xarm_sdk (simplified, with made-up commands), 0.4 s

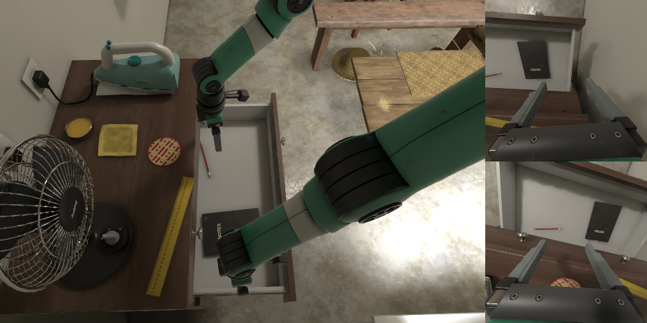R 378 -124 337, 0 0 -100, 0 100 0, 80. L 378 262 336, 0 0 -100, 0 100 0, 80. Base. Camera 390 350 1081, -9 -45 -89, -98 18 1
right.set_servo_cartesian([378.4, -123.8, 336.7, -179.9, 0.0, -180.0])
right.set_gripper_position(850)
left.set_servo_cartesian([378.3, 261.5, 336.2, -180.0, 0.1, -180.0])
left.set_gripper_position(850)
base.move(0.0, 0.0, 0.0)

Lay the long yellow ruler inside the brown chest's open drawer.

right.set_servo_cartesian([378.3, -123.8, 336.5, -180.0, 0.0, -180.0])
left.set_servo_cartesian([378.1, 261.6, 336.2, -180.0, 0.1, -180.0])
base.move(-13.4, -39.8, 12.6)
